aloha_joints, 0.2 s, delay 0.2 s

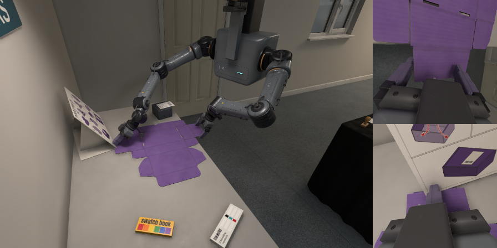R joints 65 30 -92 60 -24 -44 118, 736 -297 29, 70 -27 -66, -36 -93 0, 0. L joints 66 20 -111 119 -42 -44 139, 275 -57 14, 18 -43 -89, -50 -82 29, 94. Torso joints 412. Base. Camera 1089 632 760, -59 -59 -55, -71 70 2
[1.150, 0.356, -1.932, 2.079, -0.731, -0.769, 2.428, 1.00, 1.130, 0.529, -1.599, 1.053, -0.423, -0.761, 2.063, 0.00, 0.412, 0.000, 0.000, 0.000]

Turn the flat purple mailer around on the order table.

[1.146, 0.349, -1.930, 2.077, -0.721, -0.761, 2.419, 1.00, 1.130, 0.518, -1.599, 1.028, -0.422, -0.739, 2.055, 0.00, 0.412, 0.000, 0.000, 0.000]
